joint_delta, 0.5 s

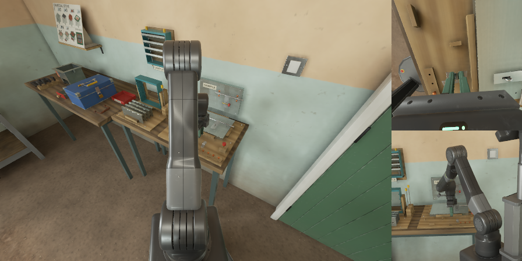R joints 7 50 81 0 49 -54, 586 -127 49, 0 0 -100, 74 -68 0, 11. Torso joints 482. Base. Camera -85 -11 698, 73 -10 -68, -13 -99 0

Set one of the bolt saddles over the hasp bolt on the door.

R537589274501636442489 B500500500
